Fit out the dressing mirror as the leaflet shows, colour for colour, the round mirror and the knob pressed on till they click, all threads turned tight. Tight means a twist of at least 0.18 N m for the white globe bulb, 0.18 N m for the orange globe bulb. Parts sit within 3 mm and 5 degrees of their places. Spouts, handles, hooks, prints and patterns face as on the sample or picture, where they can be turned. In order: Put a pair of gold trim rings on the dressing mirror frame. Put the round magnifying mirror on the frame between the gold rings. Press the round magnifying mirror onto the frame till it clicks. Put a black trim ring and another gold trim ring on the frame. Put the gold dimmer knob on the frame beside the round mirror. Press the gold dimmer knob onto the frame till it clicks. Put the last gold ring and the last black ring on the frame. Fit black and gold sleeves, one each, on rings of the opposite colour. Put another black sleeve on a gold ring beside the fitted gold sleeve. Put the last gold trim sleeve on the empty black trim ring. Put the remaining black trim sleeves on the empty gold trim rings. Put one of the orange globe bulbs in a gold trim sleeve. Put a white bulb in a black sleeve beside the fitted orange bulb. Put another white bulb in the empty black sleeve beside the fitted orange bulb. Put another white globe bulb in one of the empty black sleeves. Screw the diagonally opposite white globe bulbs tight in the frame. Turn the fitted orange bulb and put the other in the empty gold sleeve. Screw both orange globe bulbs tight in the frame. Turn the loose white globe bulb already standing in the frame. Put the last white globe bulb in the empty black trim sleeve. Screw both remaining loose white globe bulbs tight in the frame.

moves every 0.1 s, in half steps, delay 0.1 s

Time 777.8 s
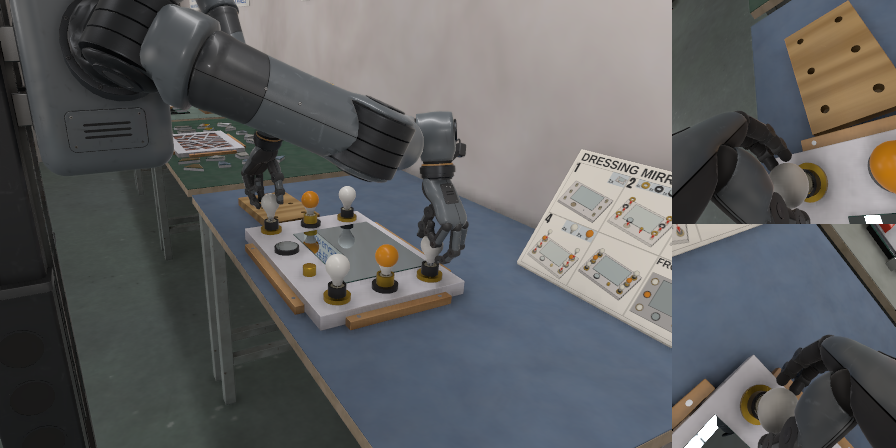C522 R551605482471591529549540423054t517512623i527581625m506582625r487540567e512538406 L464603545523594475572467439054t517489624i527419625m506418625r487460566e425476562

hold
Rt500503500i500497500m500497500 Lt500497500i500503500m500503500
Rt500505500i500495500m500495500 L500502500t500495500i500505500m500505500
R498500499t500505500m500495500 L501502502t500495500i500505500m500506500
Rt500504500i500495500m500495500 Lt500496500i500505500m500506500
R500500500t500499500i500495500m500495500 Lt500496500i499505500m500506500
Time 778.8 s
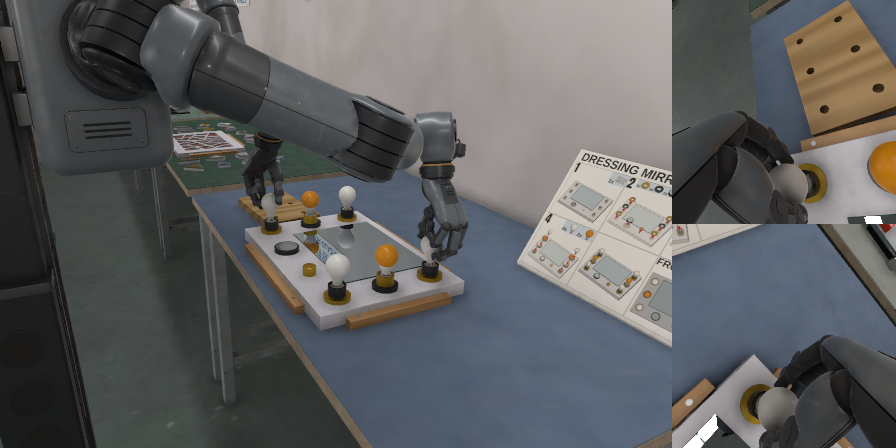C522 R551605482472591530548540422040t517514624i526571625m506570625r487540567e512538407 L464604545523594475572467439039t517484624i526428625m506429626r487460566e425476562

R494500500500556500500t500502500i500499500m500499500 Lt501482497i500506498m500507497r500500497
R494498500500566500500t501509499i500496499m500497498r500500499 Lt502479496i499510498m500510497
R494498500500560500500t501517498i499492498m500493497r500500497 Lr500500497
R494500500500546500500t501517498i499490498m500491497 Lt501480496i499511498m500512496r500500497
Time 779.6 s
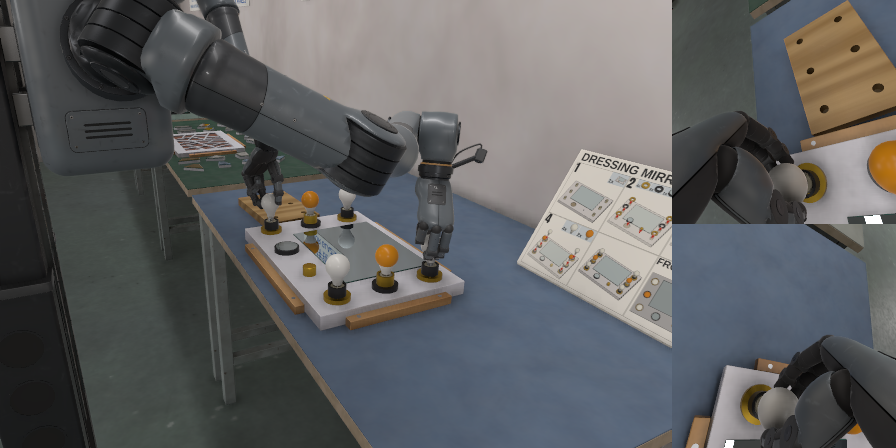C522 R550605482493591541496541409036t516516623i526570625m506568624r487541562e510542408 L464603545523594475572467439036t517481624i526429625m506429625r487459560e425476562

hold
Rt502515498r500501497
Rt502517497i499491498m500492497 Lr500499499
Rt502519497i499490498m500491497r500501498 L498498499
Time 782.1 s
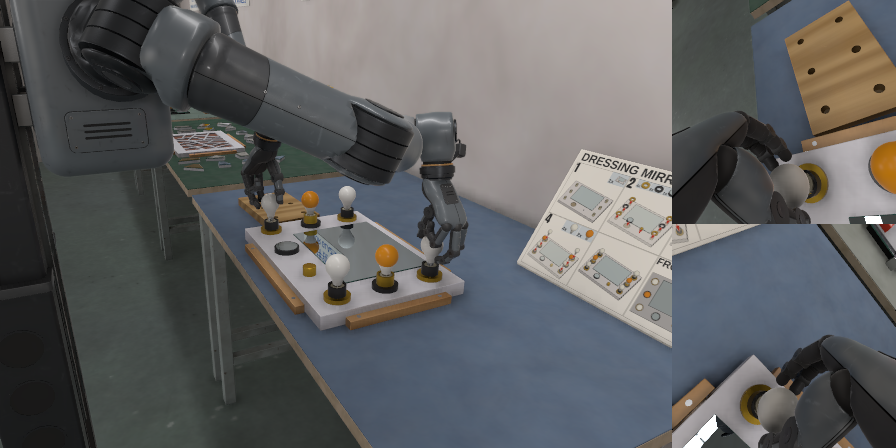C522 R551605482471591530549540423053t516512623i527581625m506582625r487540567e512539407 L463603545523594475572467439054t517488624i527419625m506418625r487460566e425476562

L500502500
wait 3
Rt500505500i500495500m500495500 Lt500495500i500505500m500506500
R498500501 L500502500e493506506
Rt500505500i500495500m500495500 Li500505500m500506500e490510509
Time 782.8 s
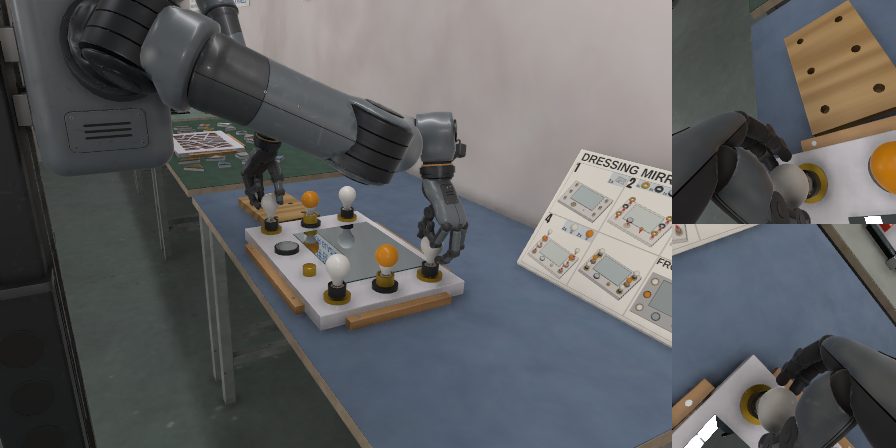C522 R551605482471591530549540423048t516514623i526579625m506579625r487540567e512539407 L464603545523594475572467439048t517486624i526421625m506421625r487460566e425477563

Rt500499500i499495500m500495500 Lt500496500i500505500m500506500
Ri499494500m500495500 Lt500496500i499506500m500506500
R501500498500504500500i499494500m500495500 Lt500501500i499506500m500506500
R499500498500518500500i499494500m500495500 Li499506500
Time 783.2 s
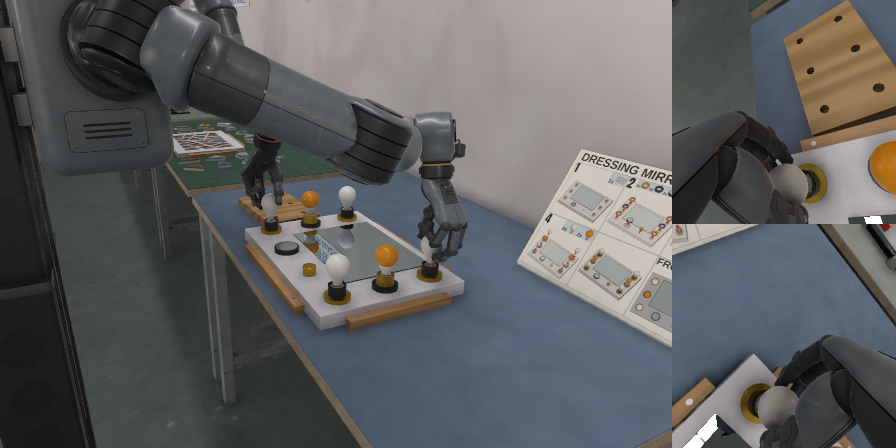C522 R551605482472591530548540422042t516514623i526572625m506573625r487540567e512539407 L464604545523594475572467439039t517483624i526428625m506428625r487460567e424478563

R496500499500536500500i500500499m500495500 Lt500495499i500502499m500503498
R494498500500554500500m500495500e497506505 Lt501485498i500504499m500505498r500500498
R494498500500566500500t501502500i500497499m500499499 Lt501478496i499507498m500508497r500500497
R494498500499560498500t501510499i499492499m500496498r500500499 Lt502478496i499509498m500510497r500500497
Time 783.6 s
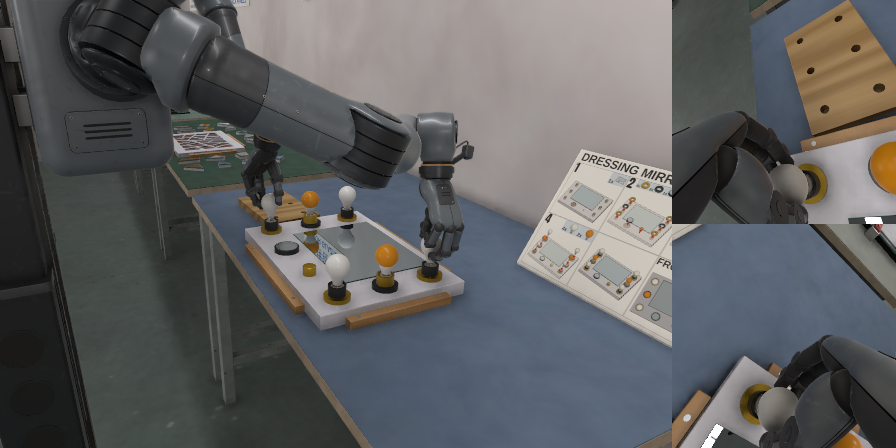C522 R551605482482591537522541411040t516514623i526572624m506569625r487540567e511541408 L464604545523594475572467439036t517482624i526429625m506430625r487460565e424478563

R494500500500548500500t501517498i499489499m500493497r500500497 Li499511497m500512496r500500497
R496498501500526500500t502521497i499488498m500490497 Lr500500497
Ri499488497m500491497r500500497 Lr500500497
Rt502520496i499487497m500490497r500500497 Lt502479495i499510498r500500497
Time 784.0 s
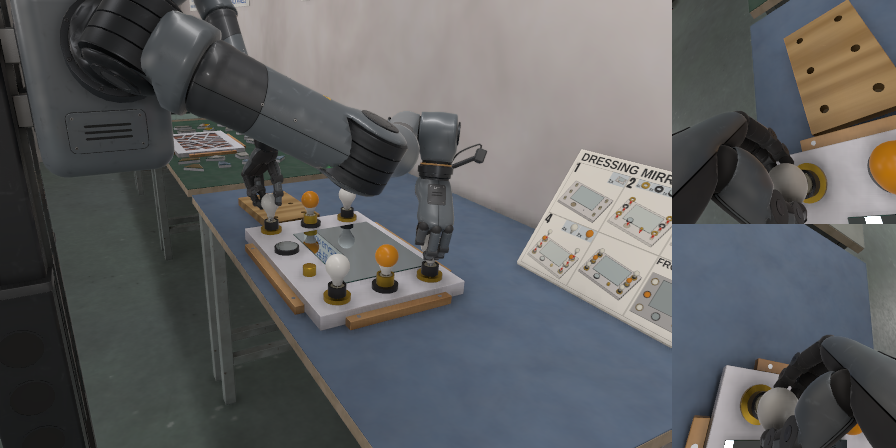C522 R550605482494591541495540409036t516517624i526570625m506568625r487540564e510542408 L464604545523594475572467439035t517482624i526430624m506430625r487460561e424478563

Rr500500497
Rr500500497 Lr500499498
hold
Rr500501497
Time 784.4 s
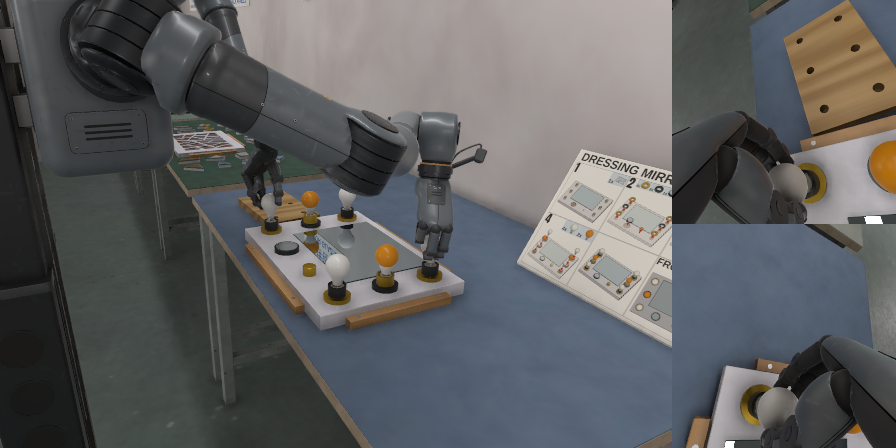C522 R550605482494591541495540409036t516517623i526570625m506568625r487541560e510542408 L464604545523594475572467439035t517481624i526430625m506430625r487459558e424478563

L498498501r500499498
hold
Rr500501499
hold
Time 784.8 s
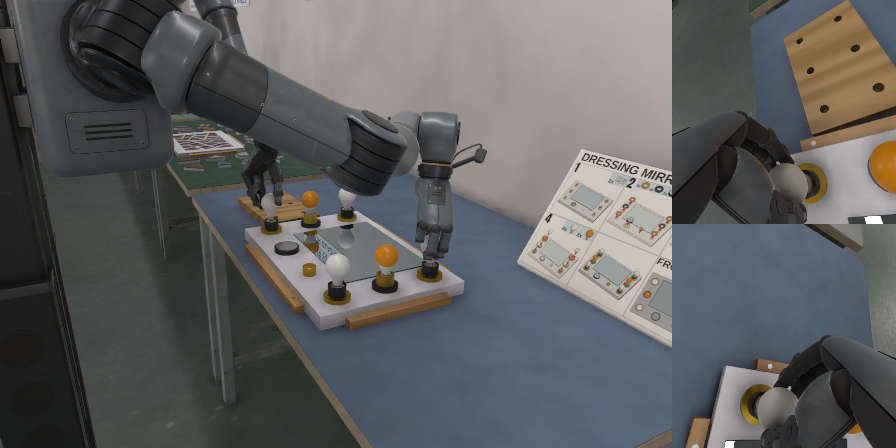C522 R550605482494591541495540409036t516517623i526570625m506568625r487542557e510542408 L464604545522594475572467439035t517482624i526430625m506430625r487458556e424478563

hold
R500498500t501510499i499493499m500495499 Lt501489498i500505499m500506498e503492497
Rt500499500i500499500m500499500 L498496501t500499500i500501500m500501500
Ri500501500m500501500 Lt500501500i500499500m500499500
Rt500499500i500501500m500501500 Lt500501500i500498500m500498500
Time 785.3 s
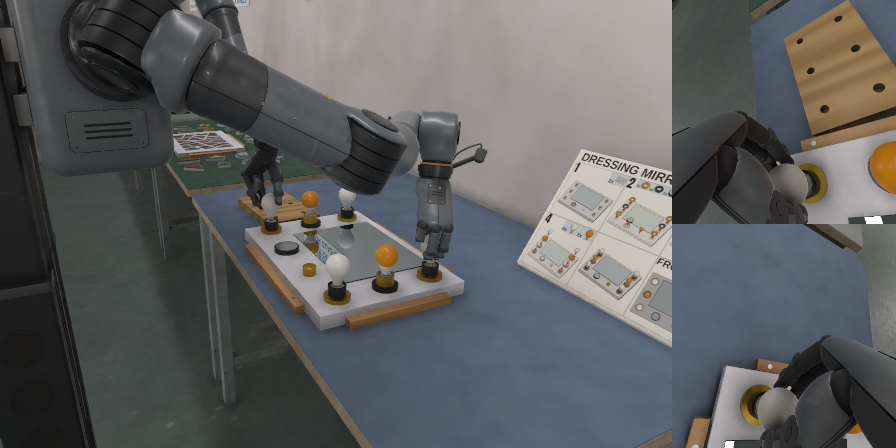C522 R550605482494591541495540409039t516515624i526571625m506569625r487542557e510542409 L464604545522594475572467439038t517484624i526428625m506429625r487458556e425477563

Rt500498500i500502500m500502500 Lt500501500i500498500m500498500
R500500500500496500500t500497500i500502500m500502500 Lt500502500i500497500m500498500
R502500499500476500500t500493500i501511499m500512499r500499504 Lt500507500i501491500m500491500r500501504
R504500501500450500500t500496500i501509499r500498506 Lt500506500i501492500r500501505
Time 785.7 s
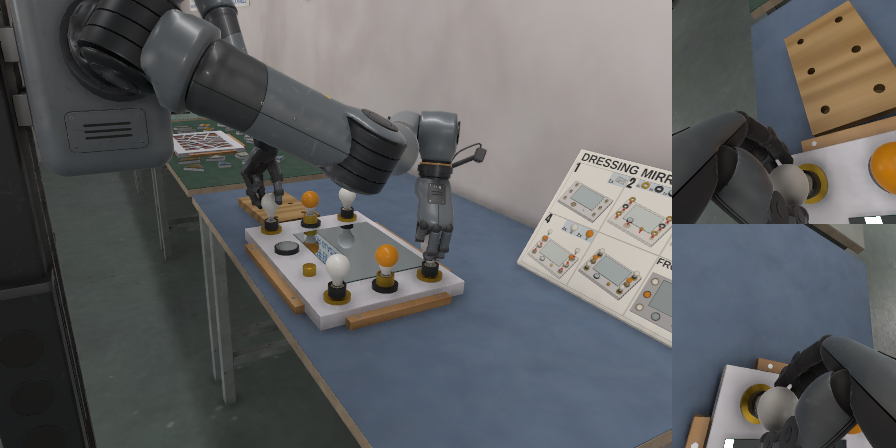C522 R550605482491591540502541409047t516512624i526576625m506574625r487542558e510542408 L463603545523594475572467439046t517487624i526424625m506424625r487458557e424477563

R507500502500422500500t500499500m500508499r500498506 Lt500502500r500501505
R507500502500410500500t501502500i500501500m500502500r500499505e511478487 L499500498498500499500t500499500r500501506
R504500499500442500500r500500504
R502498499500480500500 L500500500500500500500r500500504
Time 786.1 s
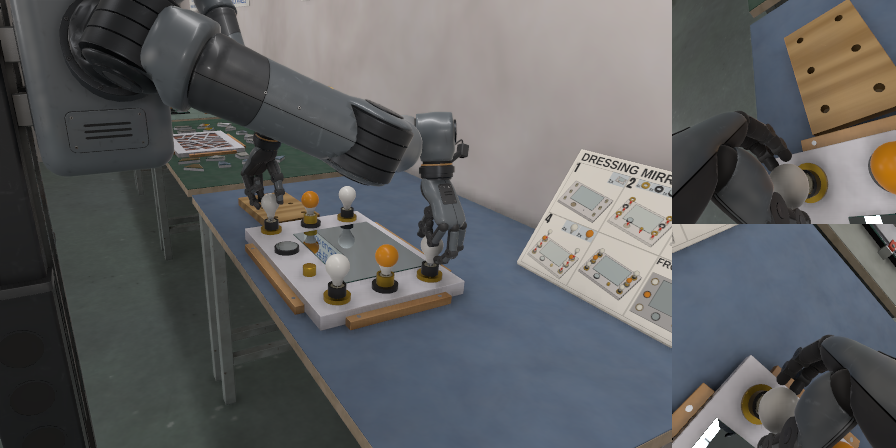C522 R551605482472591530549540423055t517511624i527582625m506582625r487540565e512538407 L463603545523594474572466439054t517489624i527418625m506418625r487460565e424477563

R500500500t500501500
hold
hold
hold
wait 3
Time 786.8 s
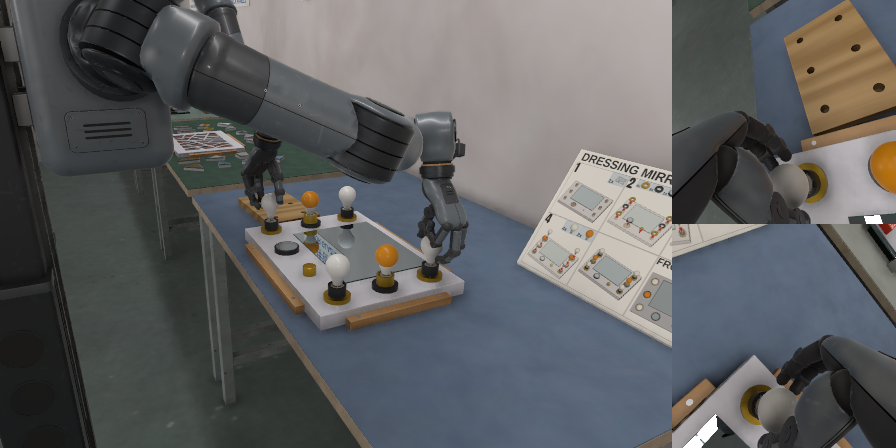C522 R551605482471591529550540423054t517512624i527582625m506582625r487540566e512538406 L464603545523594474572466439054t517489624i527418625m506418625r487460567e424477563

Rt500505500i500495500m500495500 Lt500495500i500505500m500506500
R498502499 L500498500
Rt500505500i500495500m500495500 Li500505500m500506500
R500500500t500499500i500495500m500495500 Lt500496500i500505500m500506500
Ri500495500m500495500 Lt500496500i499505500m500506500
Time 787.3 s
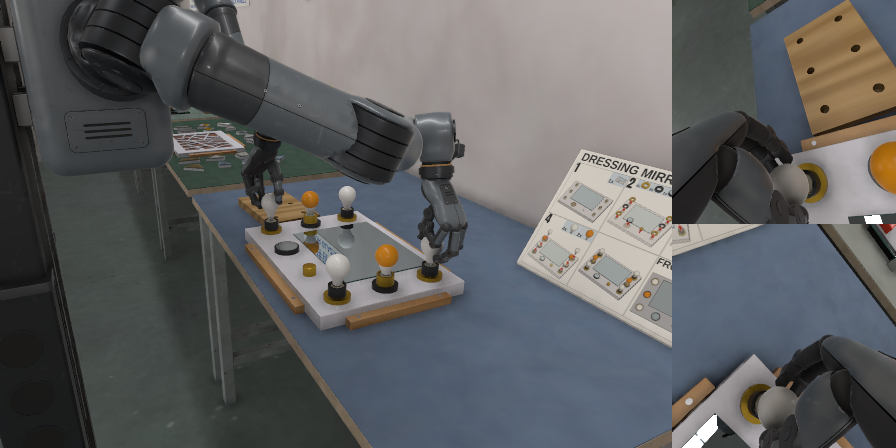C522 R551605482471591529550540423044t517515624i526576625m506575625r487540566e512538406 L464603545523594474572466439042t517484624i526425625m506426625r487460567e424477563

R500500500500502500500i500495500m500495500 Lt500501500i499506500m500506500
R499500498500518500500i500495500m500495500 Li499506500m500501499
R498498499500536500500i500495500m500495500 Lt500495499i500502499m500503498
R493500498500554500500i500500499m500495500 Lt501486498i500504499m500506498r500500498
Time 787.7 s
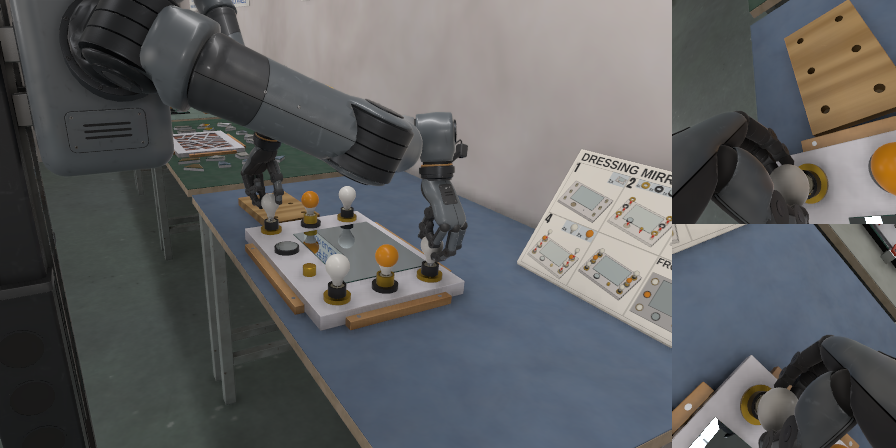C522 R551605482476591533539540417040t517514624i526571625m506569625r487540566e511539407 L463603546523594474572466439039t517484624i526429625m506429625r487460567e424477563

R491500498500566500500t500505499i500498499m500498499 Lt501480496i499507498m500509497r500500497
R492500500500562500500t501513499i499494499m500495498r500500498e496508507 Lr500500497
R494498502500546500500t501519497i499490498m500493497r500500497e497504505 Li499509498m500510497r500500497e505496496
R498498501500526500500r500500497 Lr500500497
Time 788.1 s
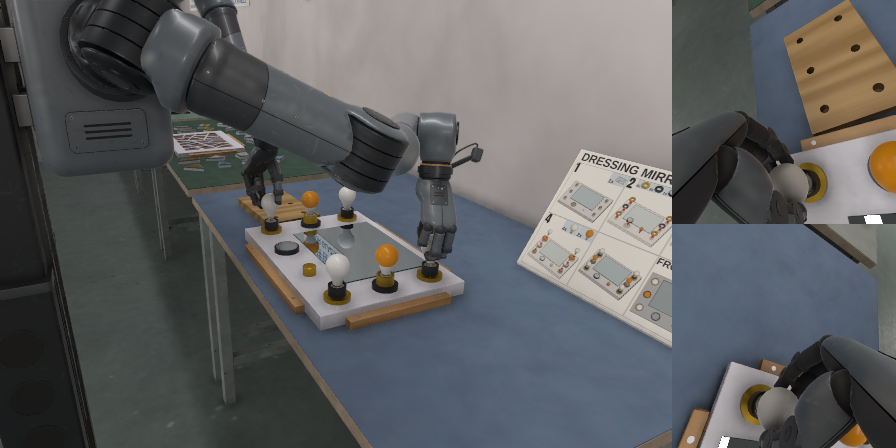C522 R550605482492591540500540409037t517516624i526570625m506568624r487540565e510542408 L464603545523594474572466439036t517481623i526429625m506429625r487460563e424477563

Rt501518497i499489498m500491497r500500497 Lr500500497
Rt501517497r500500497
Rt502518497r500500497 Lr500500497
Rt501514498i499492498m500493498 Lt501487498i499507499m500508498r500500498
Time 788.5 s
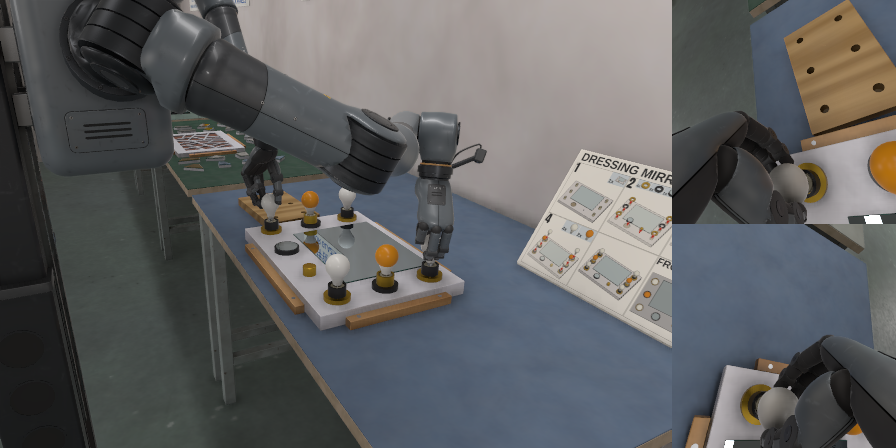C522 R550605482493591541497540409036t516516623i526570625m506568624r487540561e510542408 L464603545523594474572466439036t517482623i526429625m506429625r487460560e425476563

Rt500505499i500497499m500498499r500500501 Lt500496500i500502500m500503500r500500501
R500498500t500499500i500501500m500501500r500500502 L500500500t500501500i500499500m500499500
Rt500499500i500501500m500501500 Lt500501500i500499500m500499500
Rt500498500i500502500m500502500 Lt500501500i500498500m500498500
Rt500498500i500502500m500502500 Lt500502500i500498500m500498500
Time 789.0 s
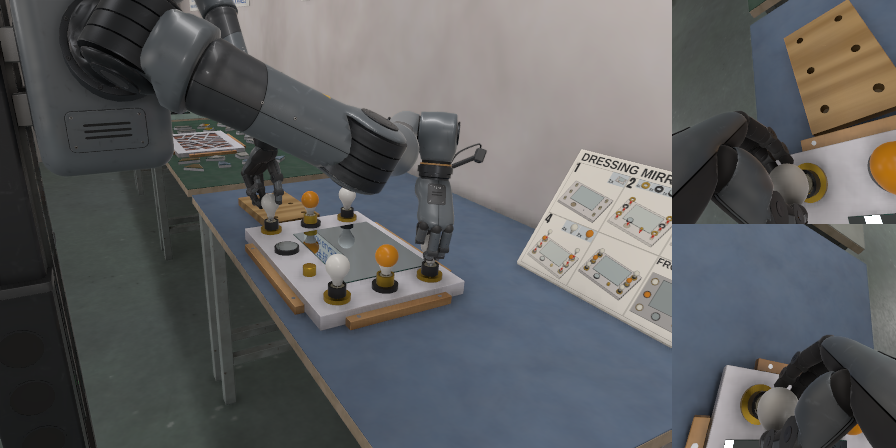C522 R550605482493591541497540409042t516514623i526573625m506571625r487540562e510542409 L464603545523594474572466439041t517484624i526426625m506427625r487460561e425476563

R500500500500496500500t500495500i501507500m500507500r500500501 Lt500505500i501493500m500493500r500500501
R502500499500476500500i501509500m500510500r500500503 L498500499t500506500i501493500m500492500r500500503
R504500501500452500500t500498500r500500503 Lt500503500r500500504
R506498500500428500500t500501500i500503500r500500503 L499498498499500498500m500497499r500500504
R507500502500416500500 Lt500499500i500499500r500500503
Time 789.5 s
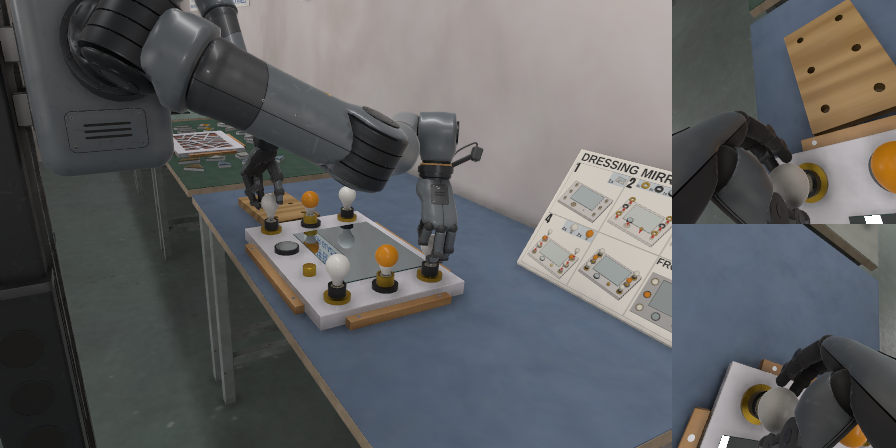C522 R551605482483591538520540411054t516510623i527581625m506581625r487540565e511540408 L463603545523594474572466439053t516489624i527419625m506419625r487460564e424476563

R504500501500444500500 L498500501
hold
R500500500500498500500
hold
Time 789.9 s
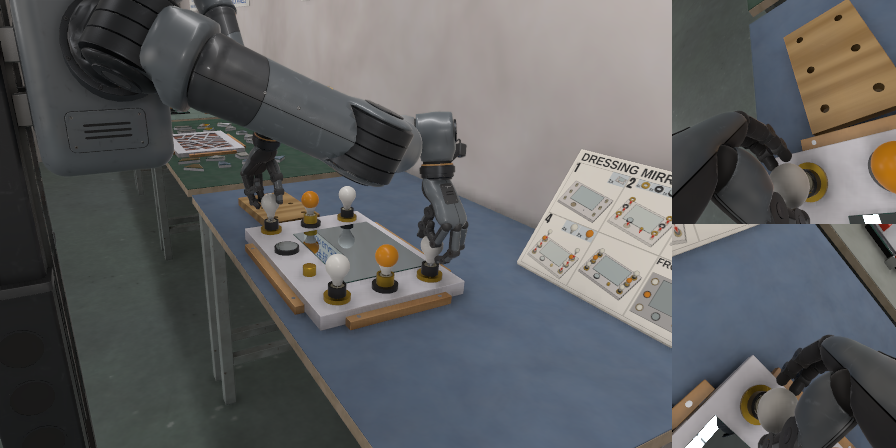C522 R551605482472591530548540422054t516511623i527582625m506581625r487540566e511539407 L463603545524594474571465439053t517488624i527419625m506418624r487460566e424476563

Rt500504500i500497500m500497500 Lt500497500i500503500m500502500
R498500501t500506500i500495500m500495500 Lt500495500i500505500m500505500
Ri500495500m500495500 L502500499t500495500i500505500
Rt500504500i499495500m500495500 Lt500496500i499505500m500505500
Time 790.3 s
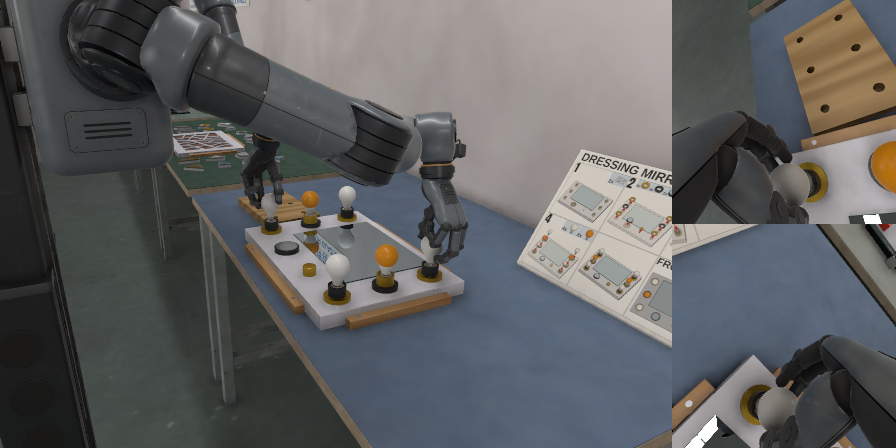C522 R551605482472591530548540422045t516515624i526577625m506577625r487540566e511539407 L463603545524594474571465439045t517484624i526423625m506422624r487460566e424476563

Rt500499500i499494500m500495500 Lt500496500i499506500m500505500
Ri499494500m500495500 Lt500501500i499506500m500505500
R499500498500502500500i499494500m500495500 Li499506500m500504500
R498500499500516500500i500499500m500495500e502496499 Li500501500m500504501
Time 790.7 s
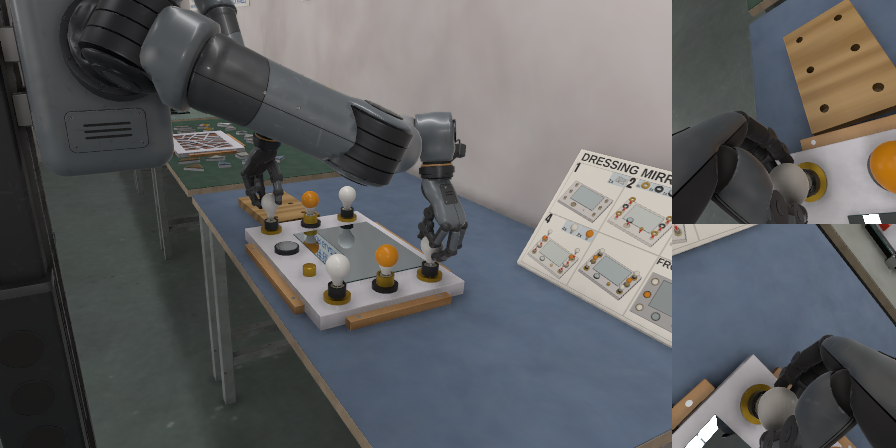C522 R551605482472591530548540422040t516514624i526571625m506571625r487540566e511539407 L463603545524594474571465439040t516484624i526428625m506428624r487460566e424476563

R496500499500536500500m500495500 Lm500505500
R496500499500556500500t500502500i500497499m500499499 Lt501492499i500506499m500502499
R494500500500568500500t501510499i499493499m500496498r500500499 Lt501484498i499510498m500505498r500500497
R494500500500560500500t501517498i499490498m500493497r500500497 Lt502479496i499513497m500509497
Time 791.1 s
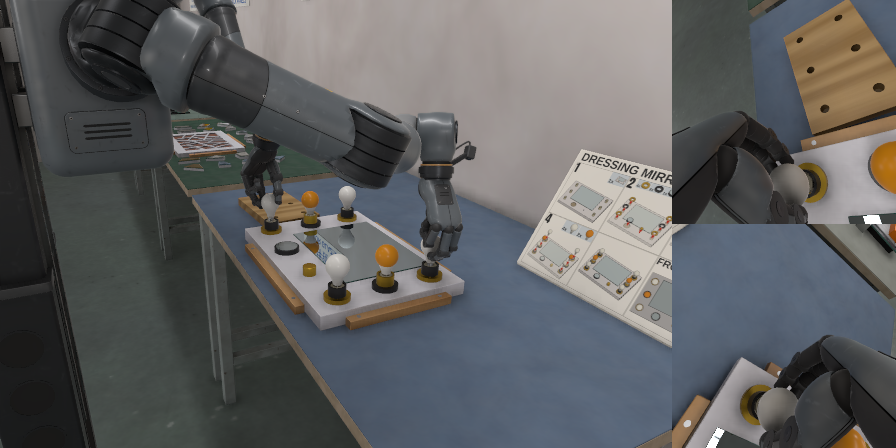C522 R551605482486591538515540410038t516516624i526571625m506569625r487540566e511541408 L464603545524594474571465439037t516482623i526429625m506429625r487460566e424477563

R494500500500544500500t502521496i499488497m500490496 Lt501487498i499510498m500506498r500500497
R496500501500524500500m500490497r500500497 Lr500500497
Rt502521496i499487497m500489497r500500497 Lr500500497
Rt502520496r500500497 Lr500500497
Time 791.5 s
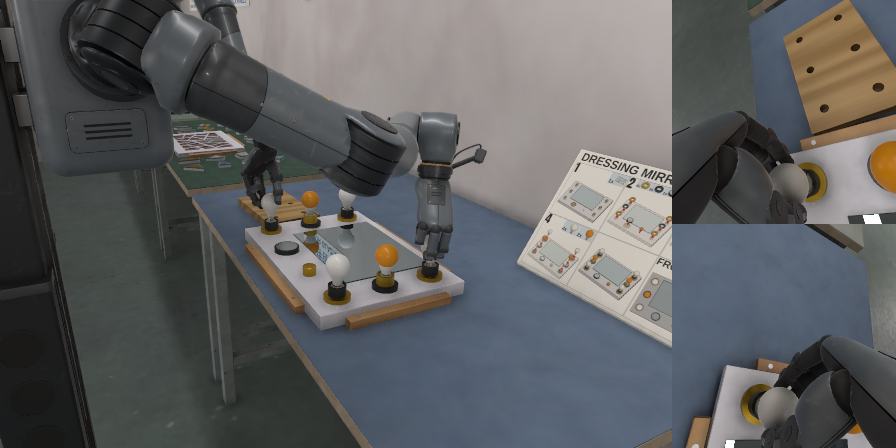C522 R550605482494591541495540409036t516517623i526570625m506568624r487540562e510543409 L464603545524594474571465439036t516482623i526429625m506429625r487460561e424477563

R500498500500500500500r500500497 Lr500500497
hold
Rt502516498i499490498m500492498 Lt501490498i499508498m500505498
Rt501505499i500497499m500497499r500500501 Lt500497500i500503500m500502500r500500501
R500498500t500499500i500501500m500501500 L502498499t500501500i500499500m500499500
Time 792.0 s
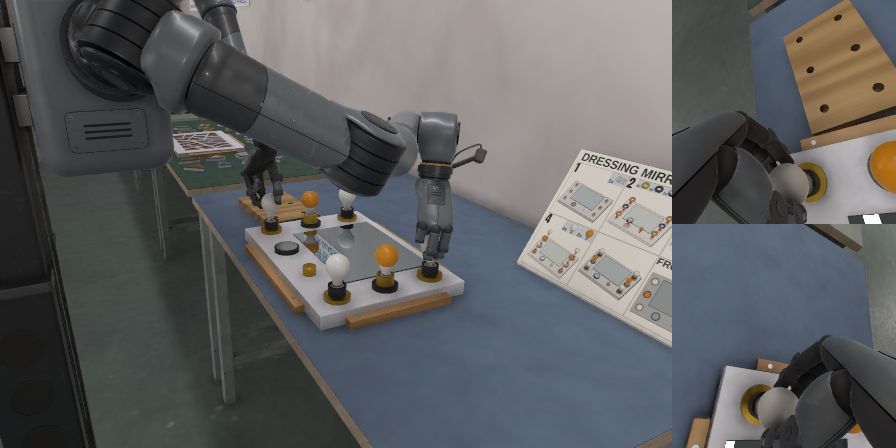C522 R550605482494591541495540409037t516516623i526571625m506569625r487540560e510543409 L464603545524594474571465439038t516483624i526428625m506428625r487460559e424477563

Rt500499500i500501500 Lt500501500i500499500m500499500
Rt500498500i500501500m500501500 L500500500t500502500i500498500m500498500
Rt500498500i500502500m500502500 Lt500502500i500498500m500498500
R500500500500496500500t500495500i501507500m500507500r500500501 Lt500505500i501494500m500493500r500500501
R502500499500476500500t500494500i501510499m500513499r500500504 Lt501505500i501492500m500492500r500500504
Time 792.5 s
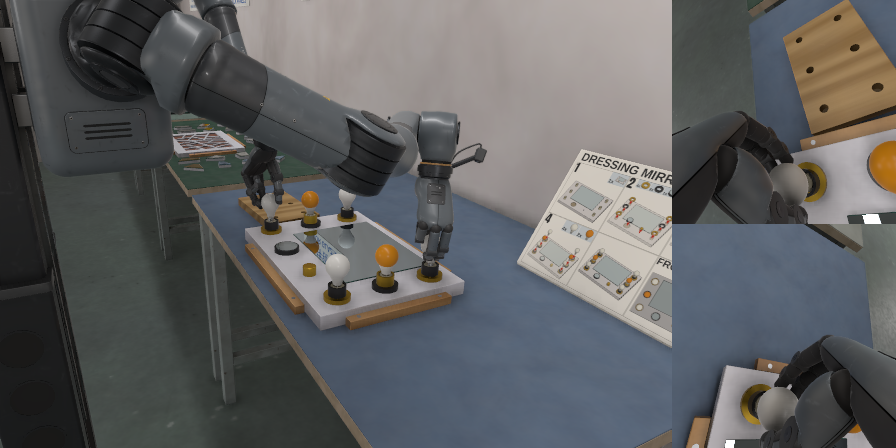C522 R550605482493591541496540409045t516513624i526575625m506573625r487540561e510542409 L464603545524594474571465439045t516486624i526424625m506424625r487460560e424476563

R504500499500452500500t500497500i501507499m500509499r500500505 L498500499t501503500i501494499r500500505
R506500500500424500500t501501500i500503500r500500504e512478490 Lr500500505
R509500502500412500500
R506500500500442500500r500500501 Lr500500502
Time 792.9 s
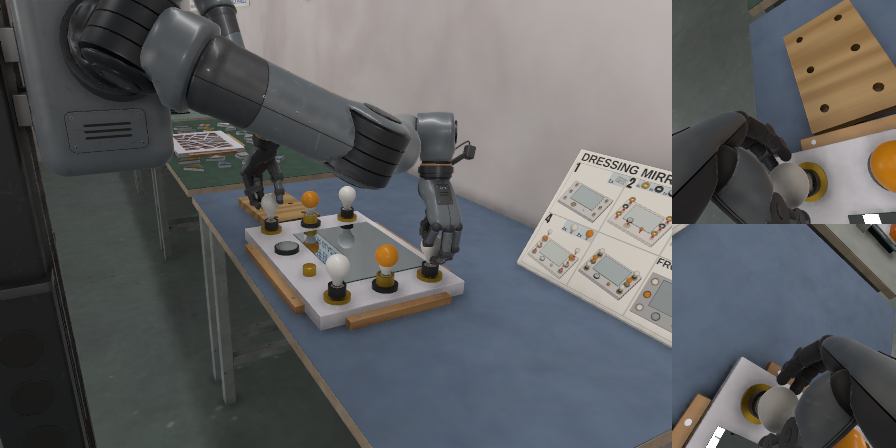C522 R551605482475591532542540419055t517511624i527582625m506582624r487540566e512539407 L463603545524594474571465439054t517489624i527418624m506418625r487460566e424476563

R500500500501478502500t500501500r500500501 Lt500499500
hold
hold
Rt500503500i500497500m500498500 Lt500497500i500503500m500503500
R498500501t500505500i500495500m500495500 Lt500495500i500505500m500505500
